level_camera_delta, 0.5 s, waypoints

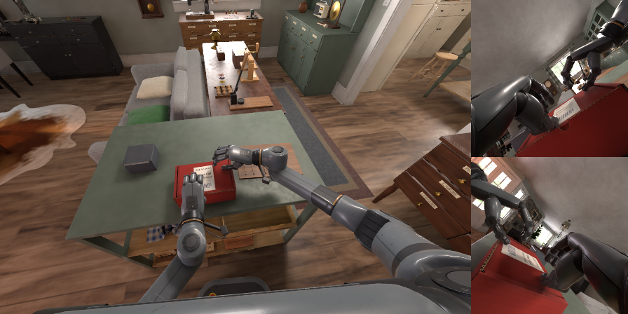R -60 541 415, -70 70 11, -70 -71 10, 25, tips 17 27 122, 25 68 124, 6 69 124, -15 69 121. L -130 541 323, -11 66 74, 11 75 -66, 25, tips 17 -26 123, 25 -68 124, 6 -68 125, -15 -69 121. Base. Head -4 50. Camera 650, 0 77 64, 100 0 0

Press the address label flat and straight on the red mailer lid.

R503475500499500499563t500448494i501517500m500517500r499516500 L493462500499501500538t499526499i501484500m500484500r499487500
